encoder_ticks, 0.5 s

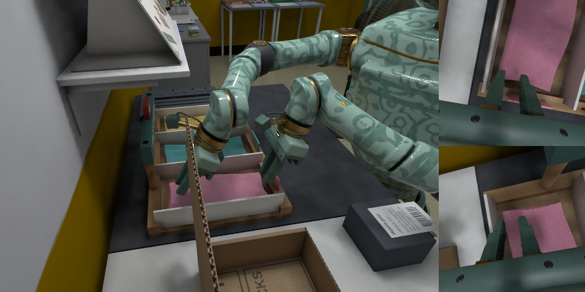R joints 107 17 -95 59 91 -90 98, 754 -183 100, 46 -22 -86, -43 -90 0, 21. L joints 88 -4 -65 81 91 -120 87, 574 -95 100, 32 -16 -94, -43 -90 0, 21. Torso joints 190. Base. Camera 954 239 522, -48 -67 -57, -81 59 -1
3269,2243,968,2717,3089,1020,3164,21,3044,2005,1308,2965,3088,681,3039,21,190,0,0,2048

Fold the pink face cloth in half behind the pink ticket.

3316,2291,973,2856,3160,928,3267,44,3095,2053,1289,3081,3224,604,3172,43,190,0,0,2048
